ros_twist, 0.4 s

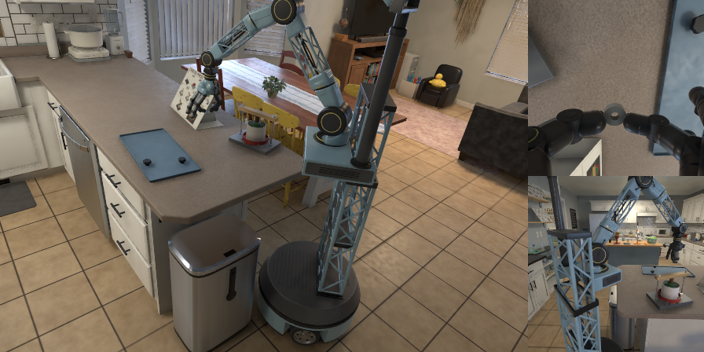R 702 -206 206, 6 3 -100, 77 64 6, 18, tips 0 -23 158, 30 94 176, 0 18 160, -30 95 176. Base. Camera 248 1515 923, 6 -85 -52, -99 -13 10

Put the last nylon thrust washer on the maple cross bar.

twist: {linear: {x: -0.187, y: -0.183, z: 0.091}, angular: {x: -0.01, y: 0.00, z: 0.54}}
gripper: {position: 0.003}
thumb: {thumb_x: 0.000, thumb_y: 0.000, thumb_z: 0.000}
index: {index_x: 0.000, index_y: 0.000, index_z: 0.000}
middle: {middle_x: 0.000, middle_y: 0.000, middle_z: 0.000}
ring: {ring_x: 0.000, ring_y: 0.000, ring_z: 0.000}
cmd_vel: {linear: {x: 0.000, y: 0.000}, angular: {z: 0.000}}
